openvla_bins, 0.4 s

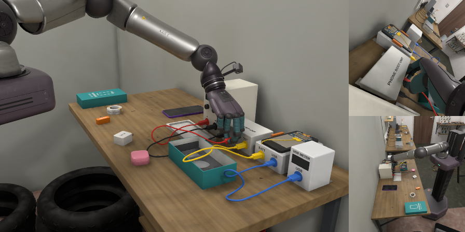R 158 59 912, 3 93 36, 47 30 -83, 7, tips 11 36 123, 23 58 125, 4 59 125, -10 43 56, -22 42 51. Base. Camera 408, 0 -94 -35

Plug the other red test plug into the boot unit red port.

118 131 124 132 162 128 43 128 124 128 128 132 128 128 132 128 128 128 128 128 128 128 128 128 128
